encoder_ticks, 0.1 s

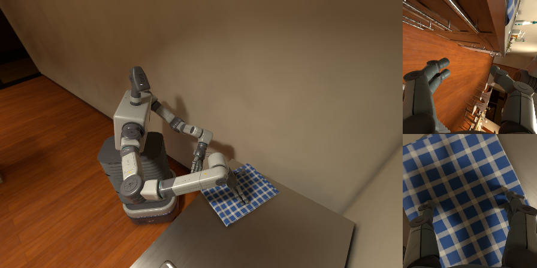R joints 85 79 -56 81 -97 74 -93, 671 -559 929, 47 -1 -88, 5 -100 4, 126, tips 0 -75 146, 12 74 147, -12 73 147. L joints 64 -22 -54 77 72 -74 138, 451 -388 885, -37 -78 -50, -22 -45 87, 74, tips 0 46 146, 12 -45 147, -12 -45 147. Torso joints 131. Camera 480 -1094 1747, 3 77 -63, 99 -8 -6
3021,2952,1412,2974,947,2893,986,126,0,-75,146,12,74,147,-12,73,147,2778,1798,1437,2927,2868,1203,3617,74,0,46,146,12,-45,147,-12,-45,147,131

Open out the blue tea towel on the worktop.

3058,2921,1426,2949,915,2946,1007,123,0,-70,146,12,68,147,-12,66,147,2778,1799,1437,2928,2868,1203,3618,75,0,47,146,12,-46,147,-12,-46,147,131
